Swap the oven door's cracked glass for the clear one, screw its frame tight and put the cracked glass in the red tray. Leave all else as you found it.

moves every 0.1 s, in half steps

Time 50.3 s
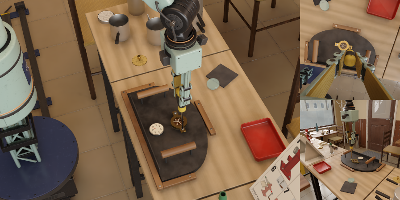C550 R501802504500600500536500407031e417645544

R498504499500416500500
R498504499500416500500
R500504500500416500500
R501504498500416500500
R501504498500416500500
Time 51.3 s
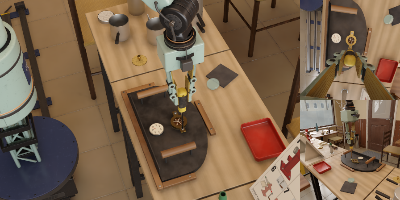C550 R501802504500600500593500537031e417645544

R500492500500462500500
R500486500
hold
hold
hold
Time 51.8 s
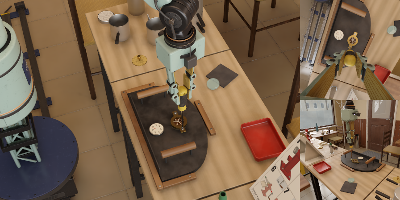C550 R501800504500600500585500552031e416644544

hold
R500496500500534500500
R499492502500568500500
R498492503500582500500
R496494507500582500500
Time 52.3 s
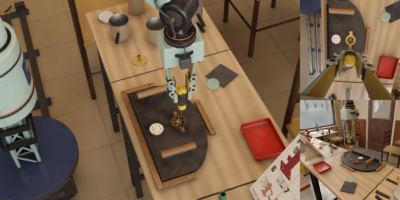C550 R501799504500600500599500516031e416643545

R497496510500582500500
R496494511500582500500
R496496511500580500500
R495496513502580501500
R496498516502582501500
